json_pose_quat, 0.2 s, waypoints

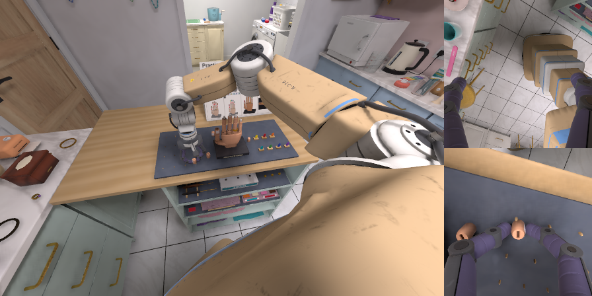R 452 -211 29, 0 0 -100, 31 95 0, 16, tips 0 -16 146, 0 17 147. L 305 300 336, 0 0 -100, 0 -100 0, 126, tips 0 75 146, 0 -74 147. Base. Head -40 48. Camera 81 -50 536, 51 -43 -74, -65 -76 0
{"right": {"position": [0.452, -0.211, 0.029], "rotation": [0.001, 0.157, 0.988, -0.002], "gripper": 0.016, "thumb": [0.000, -0.016, 0.146], "index": [0.000, 0.017, 0.147]}, "left": {"position": [0.305, 0.300, 0.336], "rotation": [0.000, -1.000, 0.000, 0.001], "gripper": 0.126, "thumb": [0.000, 0.075, 0.146], "index": [0.000, -0.074, 0.147]}, "base": [0.000, 0.000, 0.000], "head": [-0.703, 0.835]}

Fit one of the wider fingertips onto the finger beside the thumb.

{"right": {"position": [0.451, -0.211, 0.029], "rotation": [0.001, 0.157, 0.988, -0.001], "gripper": 0.000, "thumb": [0.000, -0.015, 0.146], "index": [0.000, 0.014, 0.146]}, "left": {"position": [0.305, 0.299, 0.336], "rotation": [0.001, -1.000, 0.000, 0.001]}}
